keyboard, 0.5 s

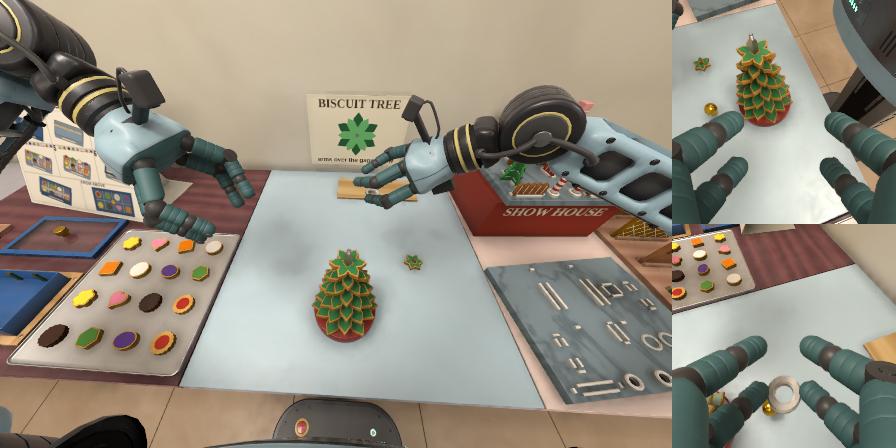R 60 239 321, -72 60 33, 41 -1 91, 21, tips 19 -19 131, 19 18 131, -19 19 131, -19 -19 131. L -146 197 206, 64 72 -27, -39 0 -92, 54, tips 19 35 131, 19 -35 131, -19 -35 131, -19 35 131. Base. Head 3 47. Camera 462, 0 73 68, 100 0 0

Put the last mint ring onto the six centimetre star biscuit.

R> a29 r19 s90 q20
